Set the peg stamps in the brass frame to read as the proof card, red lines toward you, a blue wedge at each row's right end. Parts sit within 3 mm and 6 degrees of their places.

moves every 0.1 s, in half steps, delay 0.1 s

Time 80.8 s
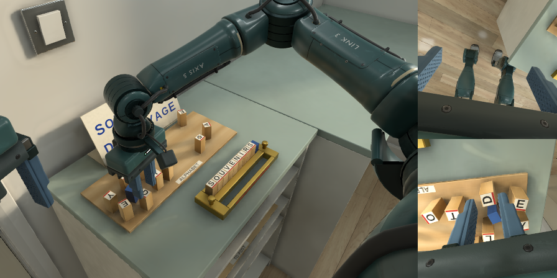C541 R469623348500600500451500413028e532547385 L450572288500600499538501592110e464528216

R500526500
R500524500
R500518500
hold
hold
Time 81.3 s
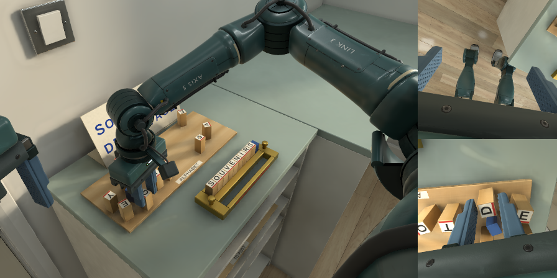C541 R469630348500600500453500412028e531550385 L450572288500600499538501592110e464528216

hold
R500500500500500500487
hold
hold
hold
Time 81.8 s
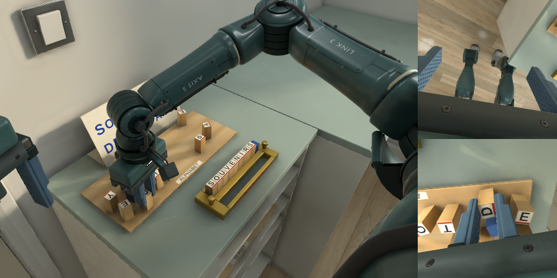C541 R469630348500600500453500412019e531550385 L450572288500600499538501592110e464528216

R500488500
R500466500500500500496
R500446500500492500500
R500438500500480500500
R511448500498460499500
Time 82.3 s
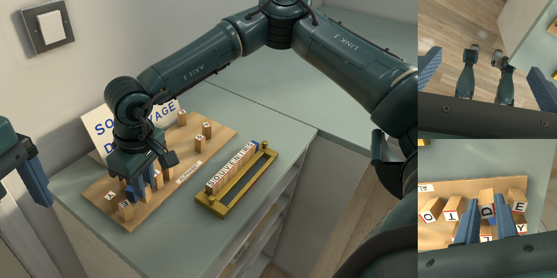C541 R469622348500600500456500410019e532547385 L450572288500600499538501592110e464528216

R526466503498438499500e525484514
R550482508500424500500
R582492514500418500500
R603496517498418499500
R609498517498418499500
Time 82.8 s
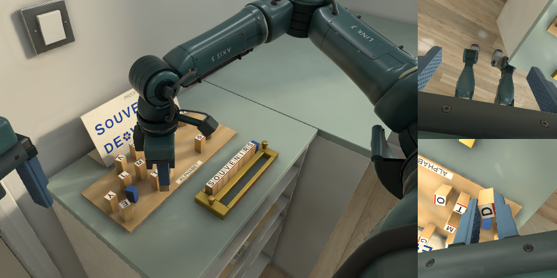C541 R483615350500600500517500402019e542544390 L450572288500600499538501592110e464528216

R608502515498418499500
R603506515501420498500e591512525
R587510513501434498500
R561514508499454497500
R535514504499474497500
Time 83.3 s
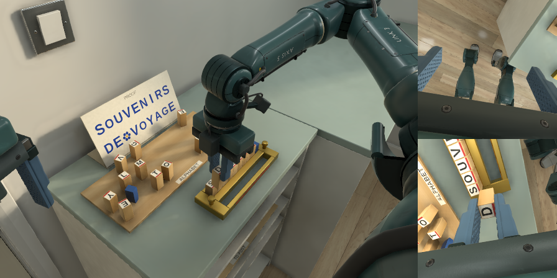C541 R508616354499600500575501434019e567548399 L450572288500600499538501592110e464528216

R514508503
R504502501500498500500
R500500500
hold
R499502497
R500502494
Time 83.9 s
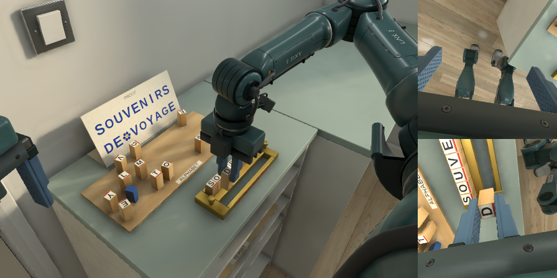C541 R511618355500600500580500440019e571550400 L450572288500600499538501592110e464528216

R500506494500498500500
R500510496
R501522498
R500536500
R499544502
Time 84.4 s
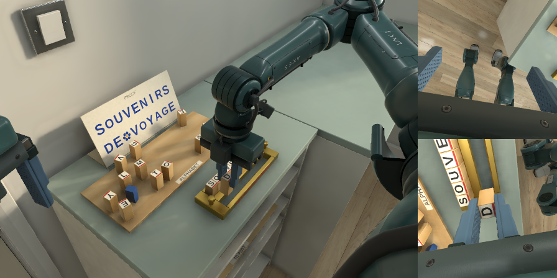C541 R511621354500600500580500441019e570551400 L450572288500600499538501592110e464528216

R498542499
R499534497
R497526497
R497518497
R498512499
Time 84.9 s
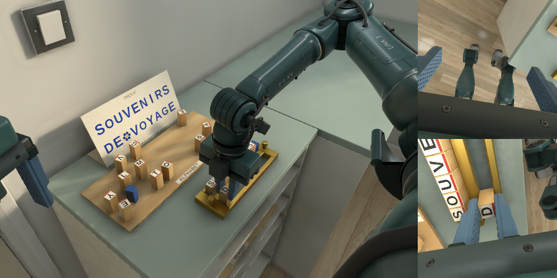C541 R511631353500600500580500441019e567554400 L450572288500600499538501592110e464528216

R498506499
hold
hold
R498502499500500500510
R498502499500500500509
hold
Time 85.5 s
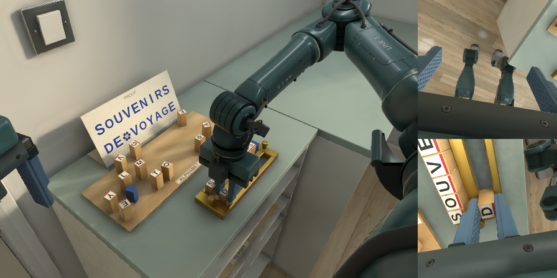C541 R511632353500600500580500441020e566555400 L450572288500600499538501592110e464528216

hold
R502486501
R502464501e509482499
R498456506500508500500
R493464514500522500500
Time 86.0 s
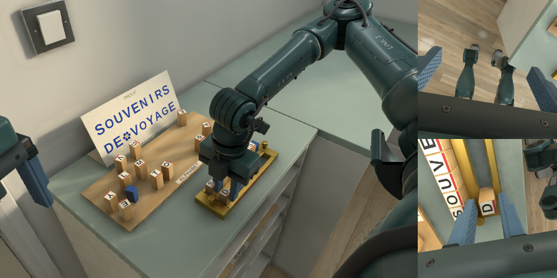C541 R511629353500600500580500440028e567553400 L450572288500600499538501592110e464528216

R486478531500546500500
R477490549500574500500
R473496560500594500500
R472498564503598499500e504498500
R471500566503598499500e500496500
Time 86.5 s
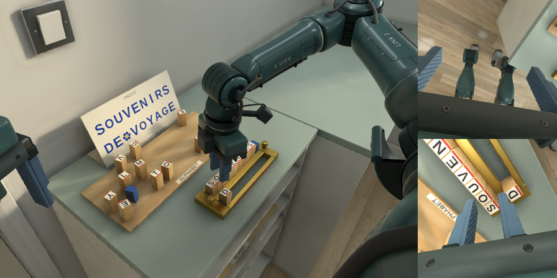C541 R506623363500600499541500409028e571552400 L450572288500600499538501592110e464528216

R471500566502600501500e500498500
R473500567500600500500e500496500
R471500566500600500500
R470500563502598501500
R472500564503598499500
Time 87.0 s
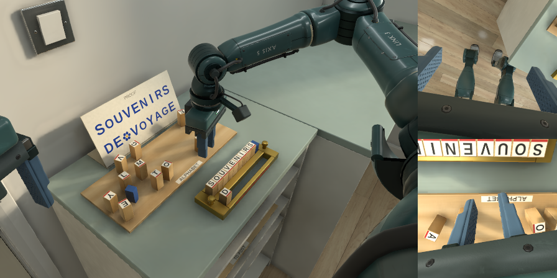C541 R498623381500600499452499412028e570552400 L450572288500600499538501592110e464528216

R474500565501598498500
R472500564502598501500
R472500564502598501500e476492495
R471500566503598499500
R470500568503600499500
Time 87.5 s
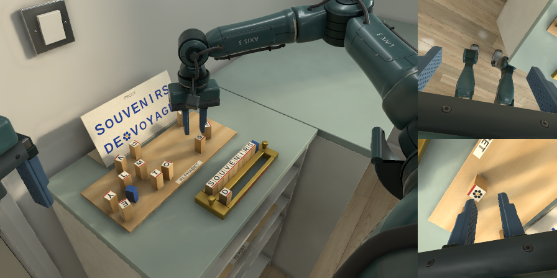C541 R491623398500600499401500484028e565552399 L450572288500600499538501592110e464528216

R471500566500600500500
R472500564500598500500
R472500562502594501500
R477500551503578499500
R485498535502554501500
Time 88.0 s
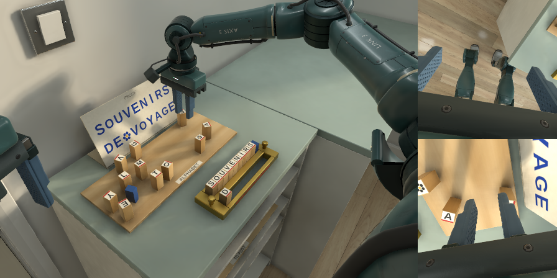C541 R483623415500600499426500567028e555553397 L450572288500600499538501592110e464528216

R492500521502530501500
R497500509500512500500
hold
hold
hold
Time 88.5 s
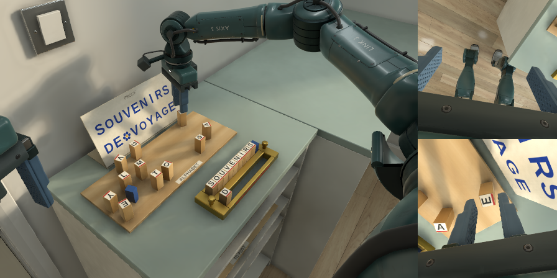C541 R481623420500600500447500585028e551553396 L450572288500600499538501592110e464528216

hold
R500508500500498500500
R501518498500496500500
R499526497
R500528500
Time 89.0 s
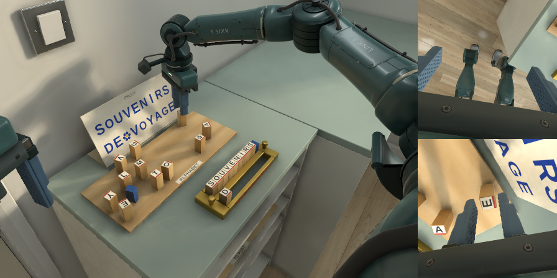C541 R481625420500600500445500584028e551554396 L450572288500600499538501592110e464528216

R500524500
R500518500
R500508500502500501500
R500502500
hold
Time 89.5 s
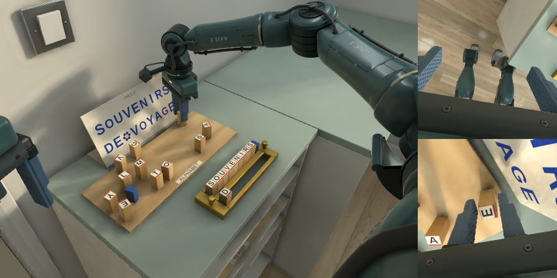C541 R481630420500600500445500584028e550556396 L450572288500600499538501592110e464528216

hold
R500500500500500500487
hold
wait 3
R500500500500500500496
R500488500
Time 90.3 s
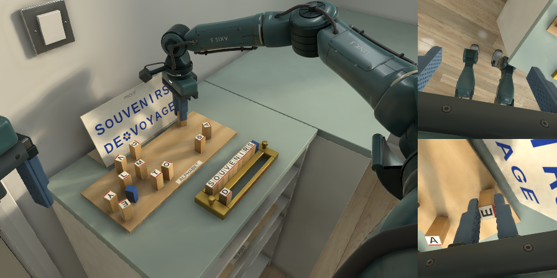C541 R481630420500600500445500584019e551556396 L450572288500600499538501592110e464528216

R500464500
R500446500500492500500
R500440500498478499500
R502450494498454499500e507474498
R507466486500426500500
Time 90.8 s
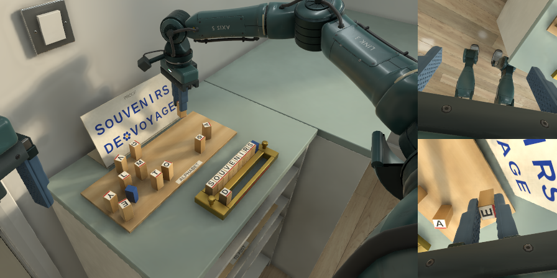C541 R481620420500600500439500580019e552553396 L450572288500600499538501592110e464528216

R518482468500408500500
R528490448500402500500
R535496436499402502500
R536498432497404501500
R536500432498402499500
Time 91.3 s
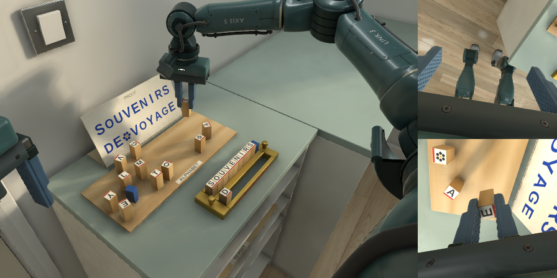C541 R486615410500600501401500512019e561550398 L450572288500600499538501592110e464528216

R536500432498400499500e537498505
R536500432498402499500
R536500432498402499500
R536502432500402500500
R536502432500402500500
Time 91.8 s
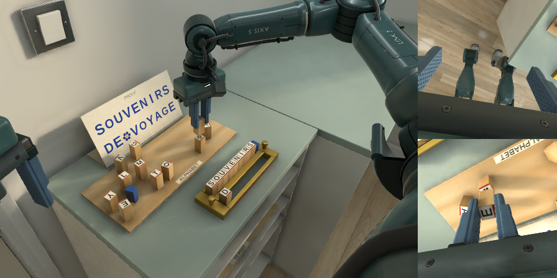C541 R496615392500600500430500429019e571551400 L450572288500600499538501592110e464528216

R536500432498402499500e521500501
R536500432498402499500e519496501
R536500432498402499500
R536500432498400499500
R535500434498404499500
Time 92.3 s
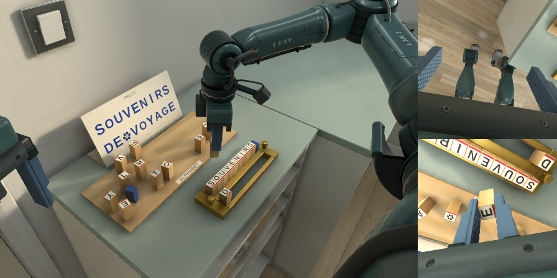C541 R506615374500600501513501401019e577551400 L450572288500600499538501592110e464528216

R534504438498408499500
R528510447498422499500
R518514464498446499500e496498500
R510512480498470499500e497496501
R505506491500488500500
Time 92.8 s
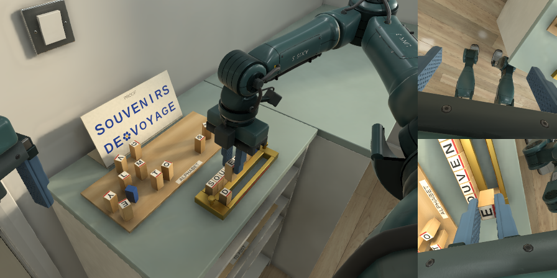C541 R514617359500600500577500436019e577552400 L450572288500600499538501592110e464528216

hold
hold
hold
R499508502
R499518502
R500532500
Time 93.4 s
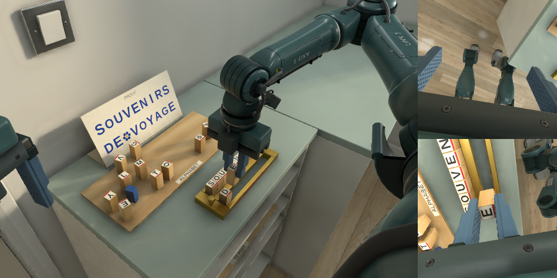C541 R514618358500600500580500440019e576552400 L450572288500600499538501592110e464528216

R500542500
R498544499
R498540499
R497530497
R498522495500500500505
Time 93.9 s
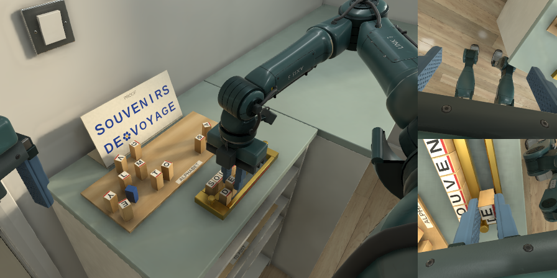C541 R514628358500600500580500440019e574555401 L450572288500600499538501592110e464528216

R497516497
R498510499
R498504499499500502500
hold
hold
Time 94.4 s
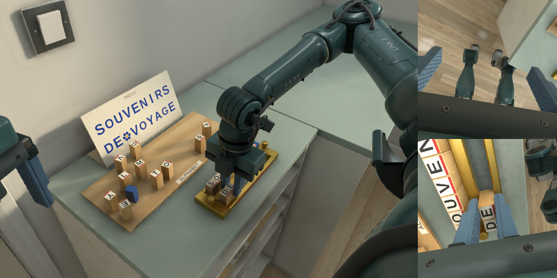C541 R514632357500600500580500440019e572556401 L450572288500600499538501592110e464528216

R498500499500500500510
R498500499500500500509
hold
hold
R500488500
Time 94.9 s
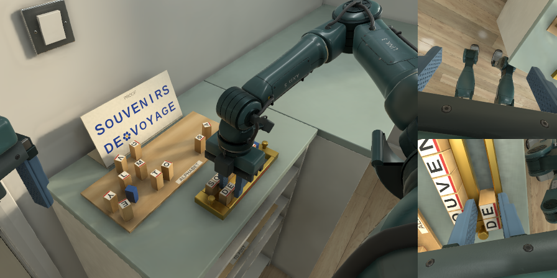C541 R513632357500600500580500440028e572556401 L450572288500600499538501592110e464528216

R500466500
R497456507
R490464522e515484501
R478478547500498500500
R464488574
